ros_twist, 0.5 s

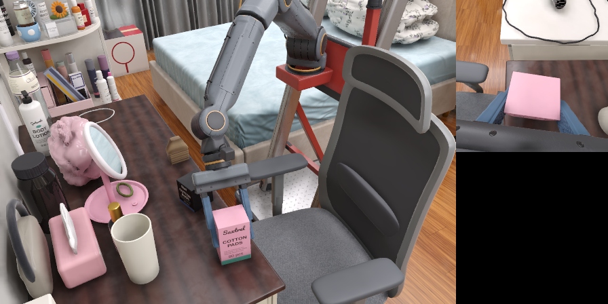R 677 565 836, 12 58 -80, 98 -19 0, 74. Camera 922 1119 1502, -33 -75 -57, -89 44 -6

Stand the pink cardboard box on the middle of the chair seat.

twist: {linear: {x: 0.000, y: 0.001, z: 0.060}, angular: {x: 0.00, y: 0.00, z: 0.00}}
gripper: {position: 0.068}
